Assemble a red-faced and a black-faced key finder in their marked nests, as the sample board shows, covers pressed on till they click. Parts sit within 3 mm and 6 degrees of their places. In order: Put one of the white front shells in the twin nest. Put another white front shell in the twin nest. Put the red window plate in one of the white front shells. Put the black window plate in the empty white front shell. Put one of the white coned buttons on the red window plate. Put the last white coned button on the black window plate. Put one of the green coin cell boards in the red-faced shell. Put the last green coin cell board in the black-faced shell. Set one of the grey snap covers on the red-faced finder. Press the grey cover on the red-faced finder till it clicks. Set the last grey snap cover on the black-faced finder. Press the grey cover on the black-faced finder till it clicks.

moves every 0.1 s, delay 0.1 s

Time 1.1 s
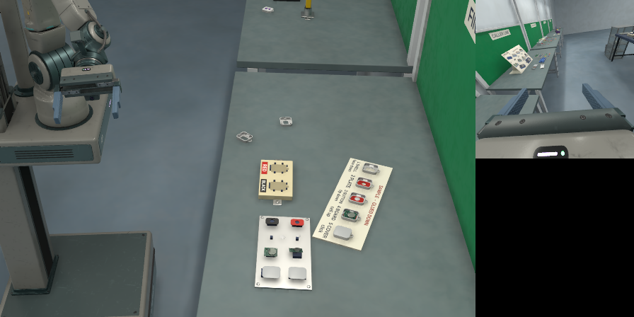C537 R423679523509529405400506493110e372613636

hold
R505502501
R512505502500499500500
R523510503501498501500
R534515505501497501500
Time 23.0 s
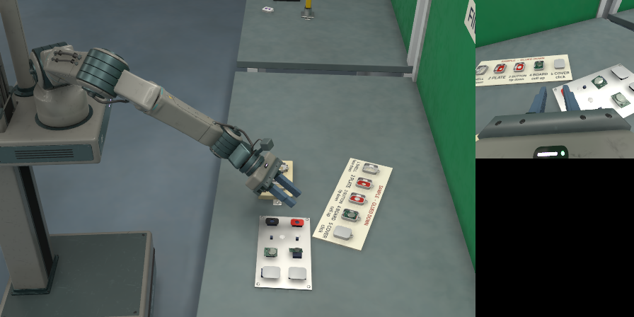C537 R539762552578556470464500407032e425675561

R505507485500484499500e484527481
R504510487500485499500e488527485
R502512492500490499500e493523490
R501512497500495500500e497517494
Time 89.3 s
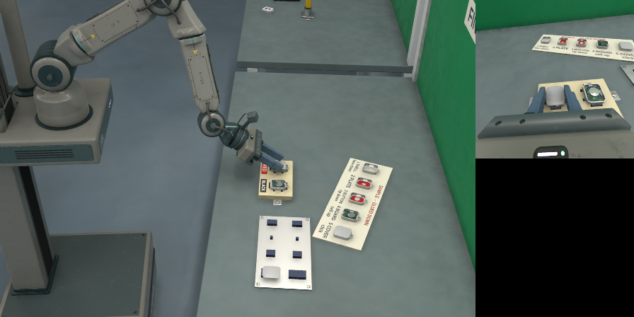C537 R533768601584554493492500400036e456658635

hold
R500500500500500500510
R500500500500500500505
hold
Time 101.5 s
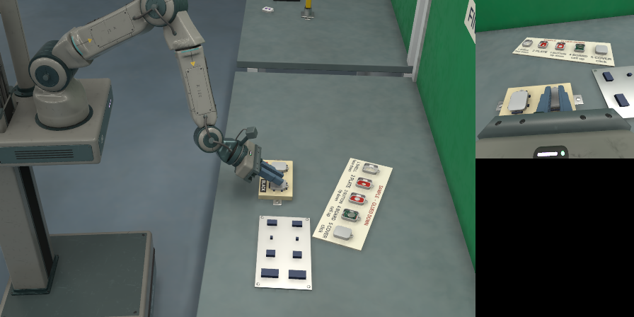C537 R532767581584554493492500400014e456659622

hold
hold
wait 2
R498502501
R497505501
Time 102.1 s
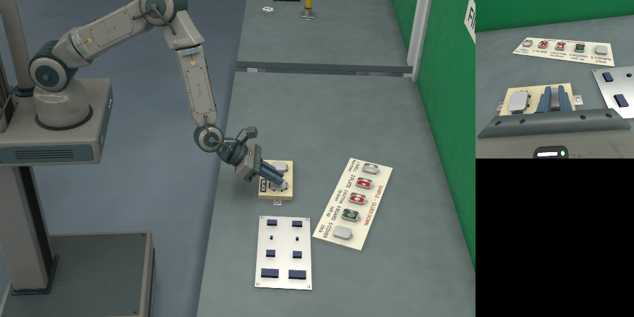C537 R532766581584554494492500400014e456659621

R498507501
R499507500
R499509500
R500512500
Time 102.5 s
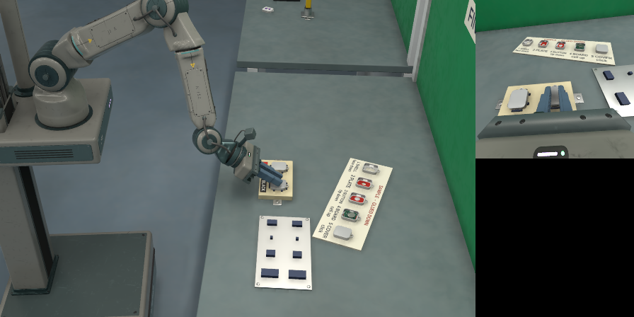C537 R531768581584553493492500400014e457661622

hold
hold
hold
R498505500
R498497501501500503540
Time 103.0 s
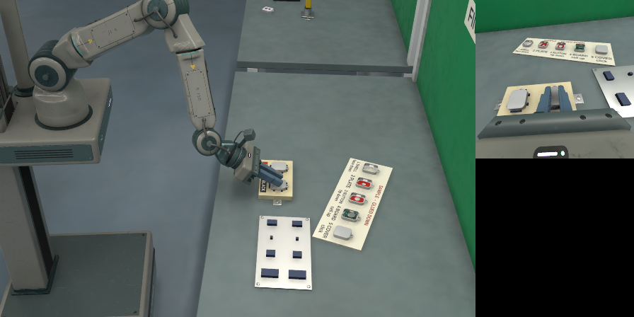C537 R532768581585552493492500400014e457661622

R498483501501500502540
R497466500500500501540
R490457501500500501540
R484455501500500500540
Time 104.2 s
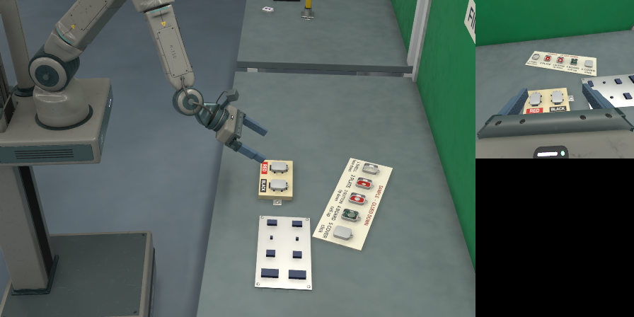C537 R520739582584554494492500400110e436636624

hold
hold
hold
hold
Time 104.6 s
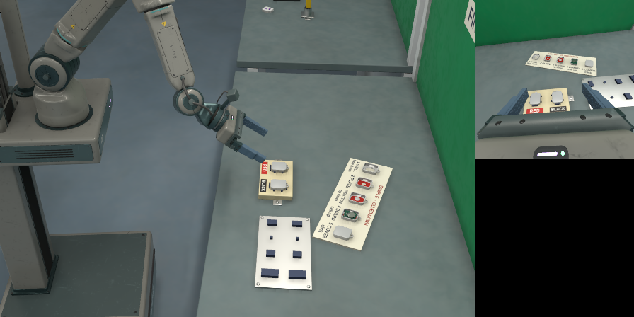C537 R520739582584554494492500400110e436636624

hold
hold
hold
hold
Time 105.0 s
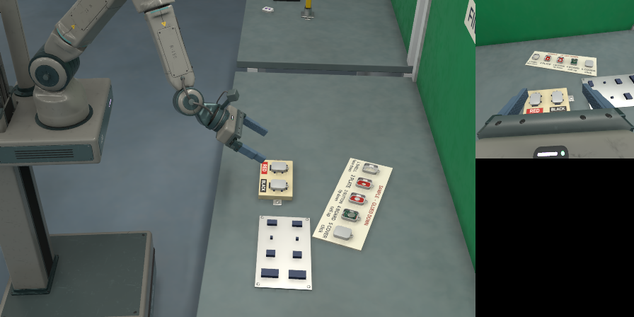C537 R520739582584554494492500400110e436636624

done
